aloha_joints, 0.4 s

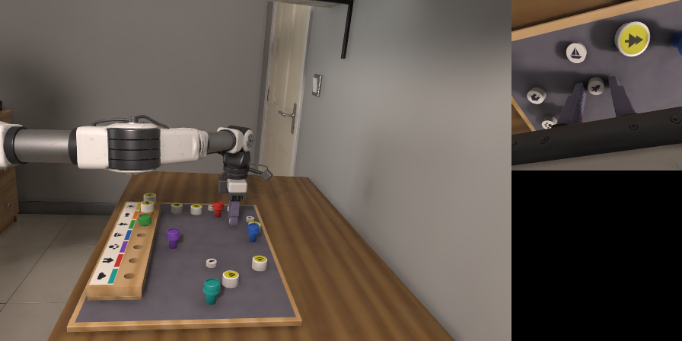R joints 30 94 -98 73 -84 84 -123, 860 66 28, 1 0 -100, -25 -97 0, 35. Torso joints 602. Base. Camera 478 -851 459, 41 87 -28, 91 -41 9
[0.523, 1.649, -1.706, 1.272, -1.464, 1.458, -2.154, 0.32, 0.602, 0.000, 0.000, 0.000]

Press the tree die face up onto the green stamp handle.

[0.523, 1.649, -1.706, 1.272, -1.464, 1.458, -2.154, 0.02, 0.602, 0.000, 0.000, 0.000]
